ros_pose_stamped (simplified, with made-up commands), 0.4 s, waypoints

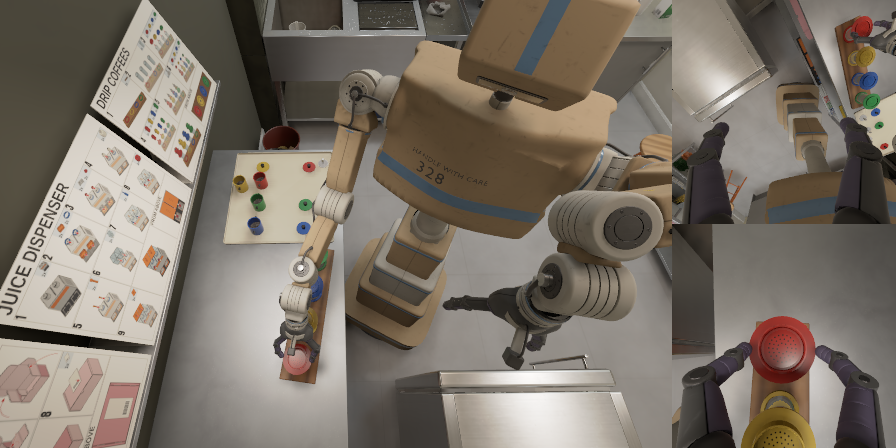R 576 -192 126, 47 17 -87, 35 -94 0, 74, tips 0 -46 146, 0 45 147. L 384 144 559, 0 0 -100, 0 -100 0, 126, tips 0 75 146, 0 -74 147. Base. Camera 601 -48 1134, -41 -22 -89, -47 88 0
right_pose: {position: {x: 0.5758, y: -0.1917, z: 0.1256}, orientation: {x: -0.951, y: -0.170, z: -0.256, w: 0.046}}
right_gripper: {position: 0.0742}
right_thumb: {thumb_x: 0.0000, thumb_y: -0.0458, thumb_z: 0.1460}
right_index: {index_x: 0.0000, index_y: 0.0450, index_z: 0.1466}
left_pose: {position: {x: 0.3838, y: 0.1438, z: 0.5589}, orientation: {x: -1.000, y: 0.000, z: 0.001, w: 0.000}}
left_gripper: {position: 0.1261}
left_thumb: {thumb_x: 0.0000, thumb_y: 0.0746, thumb_z: 0.1460}
left_index: {index_x: 0.0000, index_y: -0.0740, index_z: 0.1466}
base: {forward: 0.0000, left: 0.0000, turn_left: 0.000}

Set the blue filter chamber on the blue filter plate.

right_pose: {position: {x: 0.5660, y: -0.2152, z: 0.1491}, orientation: {x: -0.950, y: -0.171, z: -0.256, w: 0.046}}
right_gripper: {position: 0.0669}
right_thumb: {thumb_x: 0.0000, thumb_y: -0.0410, thumb_z: 0.1461}
right_index: {index_x: 0.0000, index_y: 0.0396, index_z: 0.1466}
left_pose: {position: {x: 0.3840, y: 0.1438, z: 0.5588}, orientation: {x: -1.000, y: 0.000, z: 0.002, w: 0.000}}
base: {forward: 0.0003, left: 0.0001, turn_left: 0.001}
